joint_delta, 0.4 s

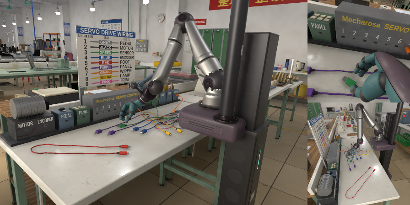R joints 12 41 39 132 29 -37 -1, 453 191 40, 10 44 -89, 98 -21 0, 26, tips 14 25 124, 24 67 125, 6 67 125, -10 40 66, -21 39 60. Torso joints 649. Base. Camera -345 893 403, 63 -74 -25, -75 -66 4

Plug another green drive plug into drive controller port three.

R314377357467857590208499t500501500i500500500m500500500r500500500l500500499
